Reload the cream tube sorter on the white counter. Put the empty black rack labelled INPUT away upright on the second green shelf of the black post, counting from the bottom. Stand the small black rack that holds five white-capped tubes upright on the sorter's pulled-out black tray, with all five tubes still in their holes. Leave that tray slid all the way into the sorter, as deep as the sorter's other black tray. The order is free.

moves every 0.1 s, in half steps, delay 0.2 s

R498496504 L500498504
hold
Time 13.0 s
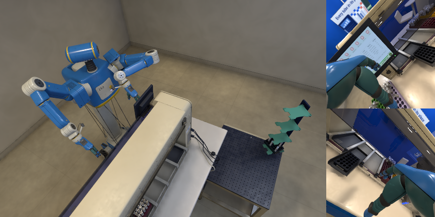C549 R350789410500600500581500441096t515488623i524605624m506606625e287683464 L419767498500600500419500559096t515512623i521394624m504394625e456725575

Ri501500500
Ri502500500m501500500
Rm502500500
Rm502500500
hold
Ri501500500
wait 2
R501498503
R506500506499498497500
R514504507498496495500
R522510509497492492500
R530514511495490488500
R538518513495488484500
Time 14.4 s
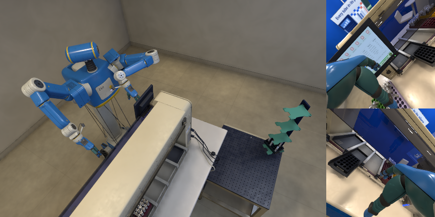C549 R352790411502600500582498442096t515488623i524605624m506606625e286684463 L419767498500600500419500559096t515512623i521394624m504394625e456725575

R546520515494488481500
R553522519492488477500e466564448
R557522521490490477500e463576446
R559518522488492476500e458588446
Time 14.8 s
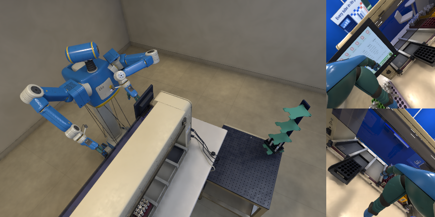C549 R360794412512599497585488449096t515488623i524605624m506606625e282691456 L419767498500600500419500559096t515512623i521394624m504394625e456725575

R557516521487494477500e461598450
R555516520486496479500e460608452
R551514520488500480500e464618456
R546512520489504483500e465628463
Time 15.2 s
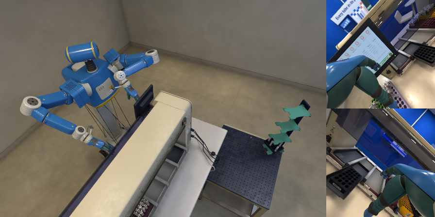C549 R371798415526596491585473454096t515488623i524605624m506606625e275706447 L419767498500600500419500559096t515512623i521394624m504394625e456725575

R539512521489506487500e472634472
R532514521489508492500e472636481
R525514522491508495500e478638491
R517516523496508500500e484638501
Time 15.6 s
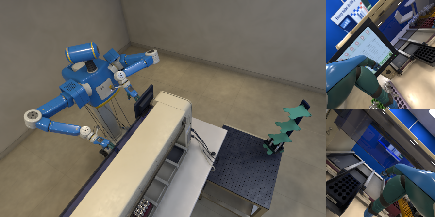C549 R381801418536592483580460455096t515488623i524605624m506606625e269729439 L419767498500600500419500559096t515512623i521394624m504394625e456725575

R512518524498508504500e491634509
R507518526502506505500e498626517
R502520530503504508500e501618523
R498520530504502509500e505610530
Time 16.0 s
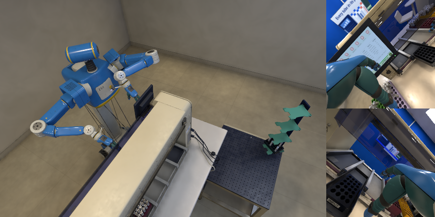C549 R384805422535591478578459452096t515488623i524605624m506606625e266754439 L419767498500600500419500559096t515512623i521394624m504394625e456725575

R496516529503500511500e508598531
R496514529506498510500e511586531
R496514529506496510500e514572530
R496512525505496507500e513560527
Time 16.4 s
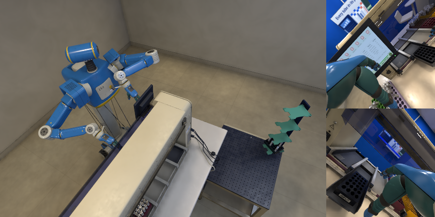C549 R384809427529594481579465450096t515488623i524605624m506606625e266775444 L419767498500600500419500559096t515512623i521394624m504394625e456725575

R496508520503496506500e510546523
R495506518504496505500e509536518
R497502514503498504500e508524511
Re506512506
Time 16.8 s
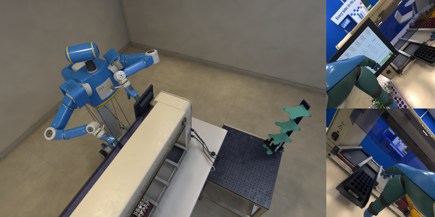C549 R383812431525596485582471451096t515488623i524605624m506606625e268787450 L419767498500600500419500559096t515512623i521394624m504394625e456725575

hold
hold
hold
hold
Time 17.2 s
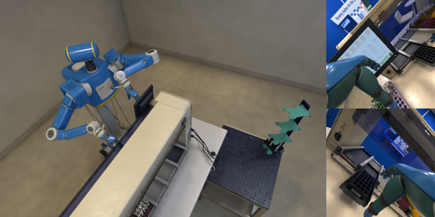C549 R383812432524596486583472451096t515488623i524605624m506606625e269790451 L419767498500600500419500559096t515512623i521394624m504394625e456724575

hold
hold
R500496504
R499494506
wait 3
R510508507t500510501i500486501m500489500
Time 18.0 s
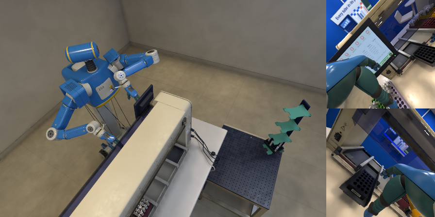C549 R382812433524596486583472451096t515488623i524605624m506606625e269790451 L419767498500600500419500559096t515512623i521394624m504394625e456725575

R519520510t500511501i500485501m500488500
R527530512t500514501i500487500m500488500
R530532511500498500500t500512500i500489500m500488500
R529532513t500512500i500488500m500488500
R527532512t500512500i500488500m500488500
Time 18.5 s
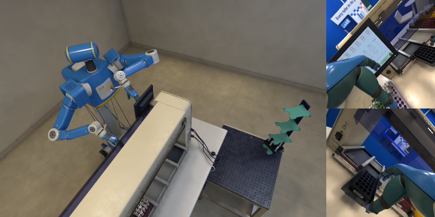C549 R385815434524596486583472451078t515499624i524590625m506595625e272793452 L419767498500600500419500559096t515512623i521394624m504394625e456725575

R521530511t500511500i500489500m500488500
R517526507t500510500i500495500m500489500
R513520505t500503500i500496500m500495500
R510520503t500503500m500497500
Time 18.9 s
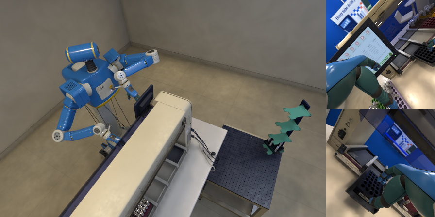C549 R390821435524596486583473452052t515512625i524578625m506581625e276798453 L419767498500600500419500559096t515512623i521394624m504394625e456725575

R506520501t500499500i500499500
R504520500t500505499i500497499m500496499
R504518500t500503500i500499500m500499500
R504516500t500505500i500498500m500498500
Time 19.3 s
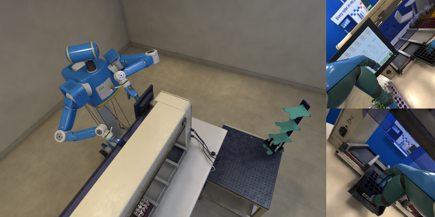C549 R393826435524596486583472452039t515519625i524572625m506573625e278801454 L419767498500600500419500559096t515512623i521394624m504394625e456725575

Rt500501500i500501500m500501500
R501502503t500499500i500501500
hold
Rt500499500
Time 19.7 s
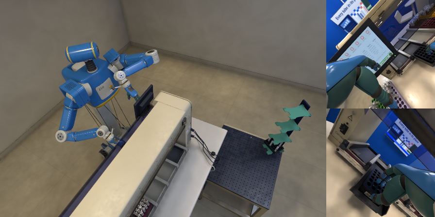C549 R394830435524596486583472452033t515523624i524571625m506571625e279802455 L419767498500600500419500559096t515512623i521394624m504394625e456725575

hold
R499500502
R500504500
R500508500
R500508500499502502500
R499510502
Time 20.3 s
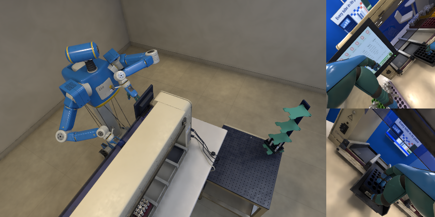C549 R394831435524596486583472452035t515522624i524572625m506572625e279802456 L419767498500600500419500559096t515512623i521394624m504394625e456725575

R499510502
R499510502
R499510502
R499508502
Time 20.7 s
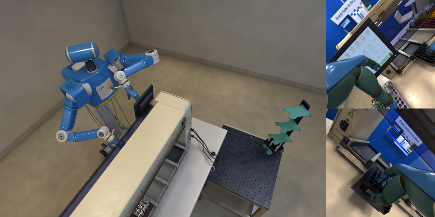C549 R394833434523596486583473451035t515522624i524572625m506572625e279803457 L419767498500600500419500559096t515512623i521394624m504394625e456725575

hold
hold
R500502500502500501500m501501501
L500498500
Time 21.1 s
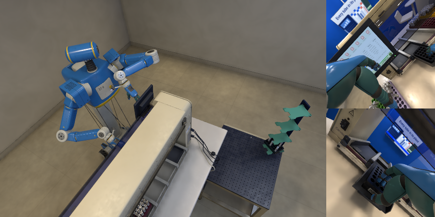C549 R394835434524596486583472451035t515522624i524572625m506571625e279804457 L419767498500600500419500559096t515512623i521394624m504394625e456725575

hold
R501502503t500506500i500494500
Rt500502500i500498500m500500501
Rt500507499i499497500m500497500
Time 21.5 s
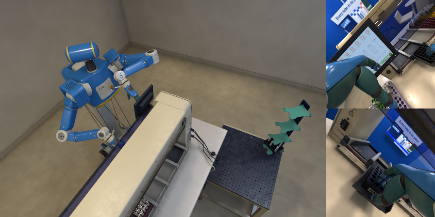C549 R394835434524596486583472451035t515522624i524572625m507571625e279804457 L419767498500600500419500559096t515512623i521394624m504394625e456725575

Rt501512497i499494498m500494498
Rt501517495i499492497m499492497
Rt501513496
Rt501514496i499491498m500491498
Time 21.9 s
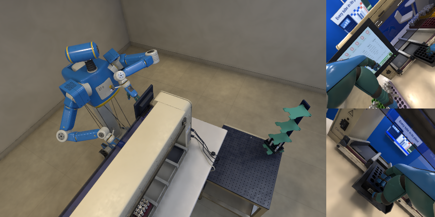C549 R394835434524596486583472451025t516529623i524570625m507570624e279804457 L419767498500600500419500559096t515512623i521394624m504394625e456725575

hold
Rm500491498
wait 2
R495484504
R494466503
R488444501
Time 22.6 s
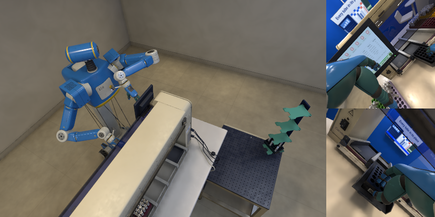C549 R394835434524596486583473451023t515530623i524568625m507569624e279804457 L419767498500600500419500559096t515512623i521394624m504394625e456724575

R479438493
R456440477500502500500
R434448458
R418452445500504500500
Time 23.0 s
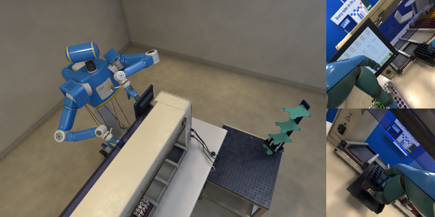C549 R391826433523596486583473451023t515530623i524568625m507568625e278800454 L419767498500600500419500559096t515512623i521394624m504394625e456724575

R411454442
R407454440498504499500
R408454438
R408454438500504500500
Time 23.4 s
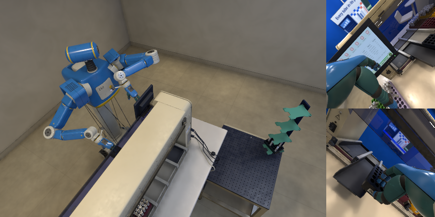C549 R376817423523596486582473449023t515530623i524568625m507568625e264788453 L419767498500600500419500559096t515512623i521394624m504394625e456724575

R408454438500504500500
R408454438500504500500
R407454437498504499500
R408454438498504499500
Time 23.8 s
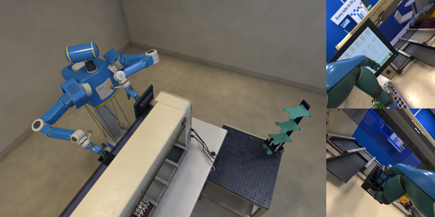C549 R358809410523596486581473448023t515530623i524568625m507568625e250772457 L419767498500600500419500559096t515512623i521394624m504394625e456725575

R408454438499504502500
R408454438499504502500
R410454439500504500500
R411456442500504500500
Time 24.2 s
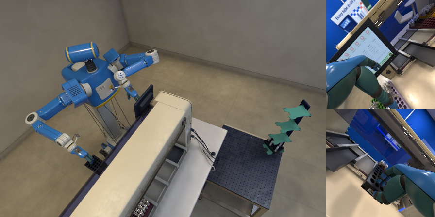C549 R343802400523596485580473446023t515530623i524568625m507568625e242761463 L419767498500600500419500559096t515512623i521394624m504394625e456725575

R419460448500504500500
R434466458
R451474469e500500500
R473482483e501498498
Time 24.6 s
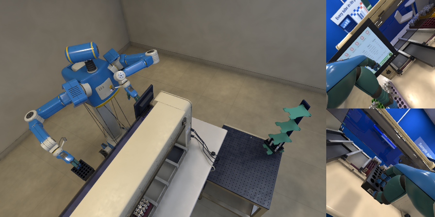C549 R327795388522596485579473444023t515530623i524568625m507568625e239760467 L419767498500600500419500559096t515512623i521394624m504394625e456725575

Re501498498
hold
hold
hold
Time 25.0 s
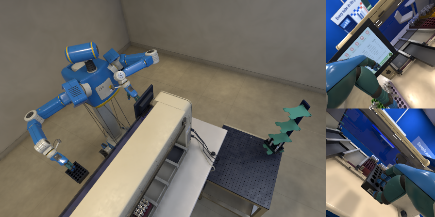C549 R320791383522596485578473444023t515530623i524568625m507568625e239760467 L419767498500600500419500559096t515512623i521394624m504394625e456724575

B500502500
B498506500
B496513500
B494521500
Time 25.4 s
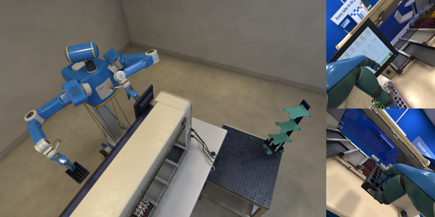C549 R320792383522596485578473444023t515530623i524568625m507568625e239760468 L419767498500600500419500559096t515512623i521394624m504394625e456725575

B492529500
B490536500
B488542500
B486548499
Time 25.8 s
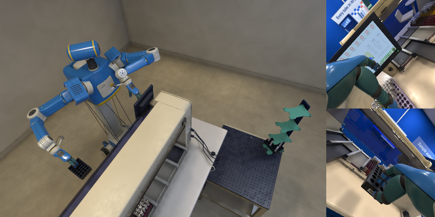C549 R323792392522596485578473444023t515530623i524568625m507568625e242760475 L422767507500600501419500559096t515512623i521394624m504394625e459725584

B484552499
B483557500
B482562500
B481566499
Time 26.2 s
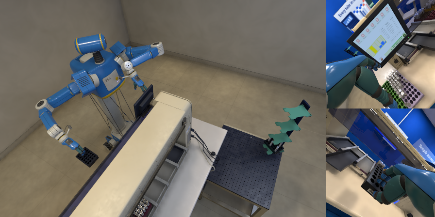C549 R331791413522596484578473444023t515530623i524568625m507568625e248760494 L430767527500600500419500559096t515512623i521394624m504394625e466725603

B480568499
R501494507 B479571500
B479572500
B479573500
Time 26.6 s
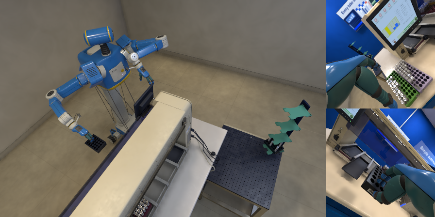C549 R339792436522596485578473443023t515530623i524568625m507568625e258760521 L438767550500600500420500559096t515512623i521394624m504394625e475725628

B479574499
B479573499
B479570499
B480568500
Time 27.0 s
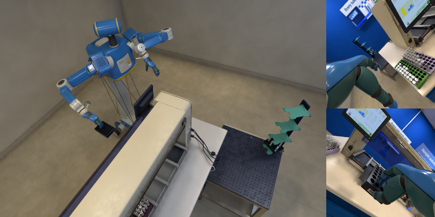C549 R351792469522596484578473443023t515530623i524568625m507568625e269760550 L450767584500600500420500560096t515512623i521394624m504394625e486725657

B481565500
B482562500
Rt502515496i499493499m499491497 B484556500
B485551500
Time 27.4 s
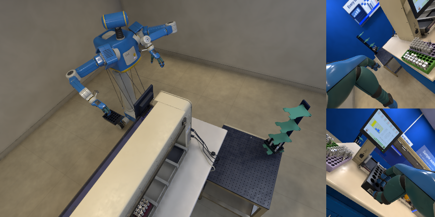C549 R361791497522596484578473443023t515530623i524568625m507568625e279760578 L460767611500600500420500560096t515512623i521394624m504394625e496724684

B487546499
B488541499
B491533500
B492526500
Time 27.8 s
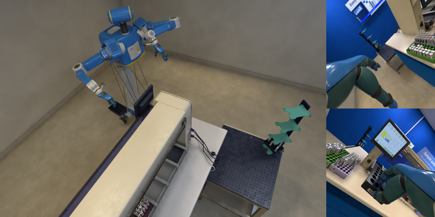C549 R368791517522596484578473443023t516530624i524568625m506568625e287761599 L468767631500600500420500560096t515512623i521394624m504394625e504724705

B494519500
B496512500
B499505500
B502507499
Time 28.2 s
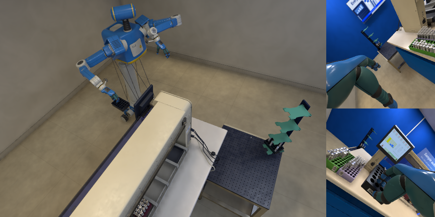C549 R372791528522596484578473443023t516530624i524568625m506568625e291761611 L472767642500600500420500560096t515512623i521394624m504394625e508724716

B505515499
B509527498
B512537497
B515547497
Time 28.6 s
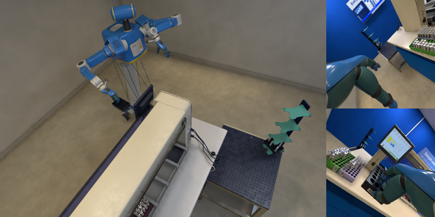C549 R373793528522596485577473443023t516530624i524568625m506568625e294760613 L473767641501600501420500560096t515512623i521394624m504394625e511725719

B517555496
B519560496
B521564496
B522566495
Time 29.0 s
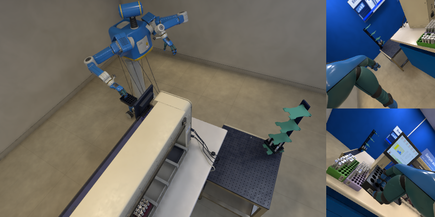C549 R390791542522596484577473442023t516530624i524568625m506568625e308760626 L491767655500600500421500561096t515512623i521394624m504394625e527725731

Rt500515495m500492497 B521565495
B521565495
B520561496
B518555496
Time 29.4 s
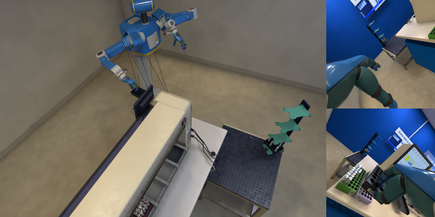C549 R411791558521596484576473441023t516530624i524568625m506568625e330760643 L514767670500600500421500562096t515512623i521394624m504394625e550725744

B515548497
B512539497
B509529498
B505517499
